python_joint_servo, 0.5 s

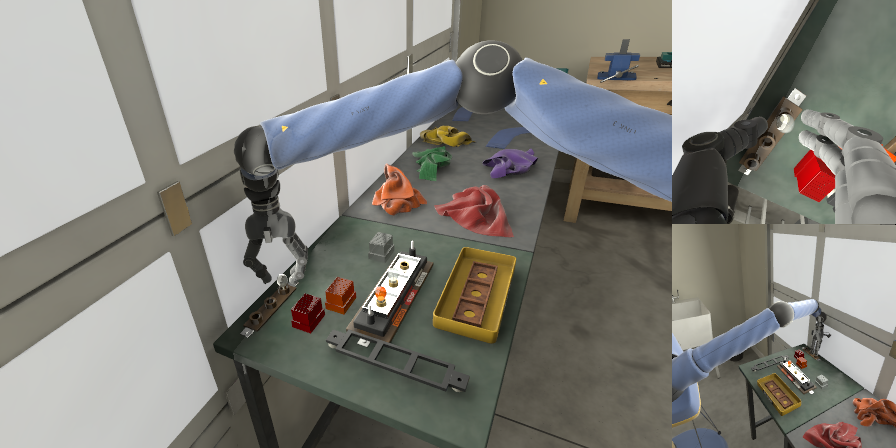R joints 115 3 -132 58 -68 42 -72, 985 -34 860, -1 0 -100, -80 -59 1, 43, tips 0 -34 177, 15 32 178, -15 32 178. Torso joints 475. Base. Camera 373 521 1465, 52 -68 -51, -82 -57 -9
arm.servo_j([2.006, 0.049, -2.306, 1.016, -1.191, 0.733, -1.264])
arm.gripper.move(0.043)
arm.move_thumb(0.000, -0.034, 0.177)
arm.move_index(0.015, 0.032, 0.178)
arm.move_middle(-0.015, 0.032, 0.178)
torso.move(0.475)
base.move(0.000, 0.000, 0.000)

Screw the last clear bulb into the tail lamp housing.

arm.servo_j([1.995, 0.060, -2.293, 1.027, -1.185, 0.708, -1.254])
arm.move_thumb(0.000, -0.033, 0.177)
